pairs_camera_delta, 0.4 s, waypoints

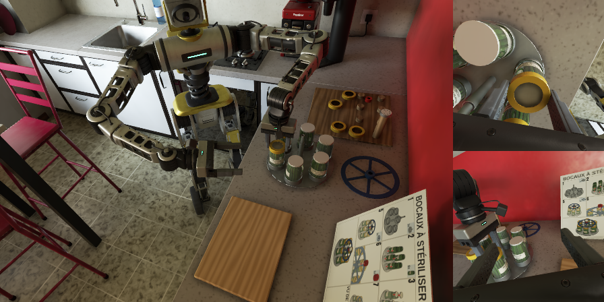R 34 22 823, 100 -1 1, 1 73 -69, 95. L 186 -19 987, 10 68 72, -93 -19 31, 57. Base. Camera 1725, -10 -68 -73

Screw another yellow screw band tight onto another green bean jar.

R: position x=+0 y=+1 z=+0 | L: position x=+2 y=+4 z=+5 rotation rx=+5.1 ry=+34.2 rz=+36.4 grip=-13 | base forward=+0 left=+0 turn_left=+0.0
